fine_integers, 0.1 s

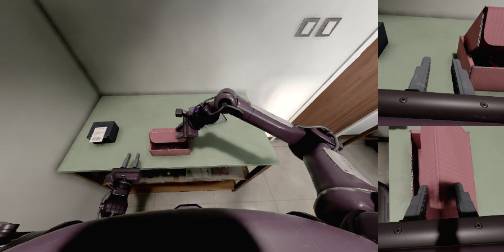R 477 37 154, 16 58 -80, 98 0 20, 37. L 386 249 102, 98 -1 -18, -2 -100 -2, 30. Base. Head -2 52. Camera 129 -1 653, 61 -2 -79, -3 -100 0
47651,3712,15353,-18646,-19972,-8074,3698,38639,24856,10243,-24072,479,-20084,2994,0,0,0,-339,9084

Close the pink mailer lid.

47540,3693,15077,-18646,-20080,-8242,3606,38756,25329,10274,-23993,924,-19839,2994,0,0,0,-332,9086
